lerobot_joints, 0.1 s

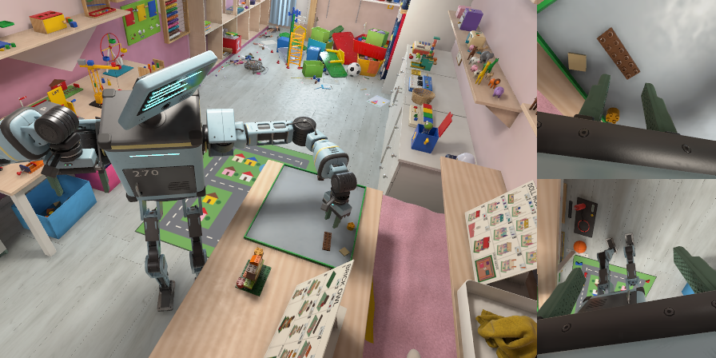R joints 141 35 -78 97 -59 114 -108, 400 -164 425, 0 0 -100, 0 -100 0, 110. L joints 76 96 -61 88 94 -86 -78, 344 656 121, -1 0 -100, -94 -34 1, 40. Torso joints 459. Base. Camera 1150 167 1081, -73 19 -65, 19 98 8
{"right_j1.pos": 140.8, "right_j2.pos": 34.5, "right_j3.pos": -77.5, "right_j4.pos": 96.9, "right_j5.pos": -58.6, "right_j6.pos": 114.4, "right_j7.pos": -107.8, "right_grip.pos": 100, "left_j1.pos": 75.6, "left_j2.pos": 95.9, "left_j3.pos": -61.0, "left_j4.pos": 87.5, "left_j5.pos": 93.7, "left_j6.pos": -85.6, "left_j7.pos": -77.9, "left_grip.pos": 37, "t1.pos": 459.1, "forward.pos": 0.0, "left.pos": 0.0, "turn_left.pos": 0.0}

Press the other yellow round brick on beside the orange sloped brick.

{"right_j1.pos": 140.8, "right_j2.pos": 34.5, "right_j3.pos": -77.6, "right_j4.pos": 96.8, "right_j5.pos": -58.6, "right_j6.pos": 114.4, "right_j7.pos": -107.8, "right_grip.pos": 100, "left_j1.pos": 73.8, "left_j2.pos": 96.2, "left_j3.pos": -62.5, "left_j4.pos": 78.4, "left_j5.pos": 95.1, "left_j6.pos": -83.0, "left_j7.pos": -93.6, "left_grip.pos": 37, "t1.pos": 459.1, "forward.pos": 0.2, "left.pos": 0.0, "turn_left.pos": 0.0}
